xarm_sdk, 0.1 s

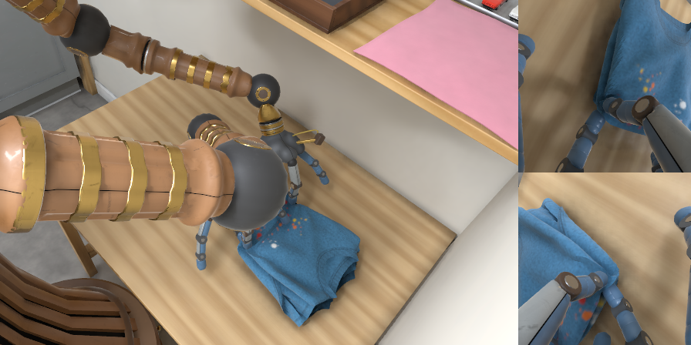R 558 -12 864, 20 -52 -83, -19 81 -56, 1, tips 0 -8 179, 116 0 177, -2 13 179, -115 0 177. L 704 84 866, 16 -57 -81, 21 -78 59, 3, tips 0 11 179, 116 0 177, 0 -11 178, -116 0 177. Base. Camera 379 -476 1756, 24 58 -78, 96 -28 8
right.set_servo_cartesian([558.2, -11.8, 864.4, -146.0, 3.8, -164.5])
right.set_gripper_position(4)
right.move_thumb(0.0, -8.0, 179.4)
right.move_index(115.9, -0.1, 176.6)
right.move_middle(-2.3, 12.6, 179.0)
right.move_ring(-115.2, 0.0, 177.1)
left.set_servo_cartesian([704.5, 84.1, 865.7, 143.9, -0.1, 15.4])
left.set_gripper_position(11)
left.move_thumb(0.0, 11.0, 179.0)
left.move_index(116.0, 0.0, 176.9)
left.move_middle(-0.4, -11.2, 178.5)
left.move_ring(-115.6, 0.0, 177.1)
base.move(0.0, 0.0, 0.0)

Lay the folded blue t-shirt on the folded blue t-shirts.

right.set_servo_cartesian([558.0, -11.8, 864.3, -146.0, 3.7, -164.5])
right.set_gripper_position(0)
right.move_thumb(0.0, -11.0, 176.4)
right.move_index(128.9, -0.1, 169.6)
right.move_middle(-0.3, 10.6, 175.0)
right.move_ring(-130.2, 0.0, 169.1)
left.set_servo_cartesian([704.6, 84.4, 865.7, 144.0, -0.1, 15.4])
left.set_gripper_position(0)
left.move_thumb(0.0, 12.0, 177.0)
left.move_index(130.0, 0.0, 169.9)
left.move_middle(-0.4, -11.2, 175.5)
left.move_ring(-129.6, 0.0, 169.1)
base.move(0.0, 0.1, 0.0)
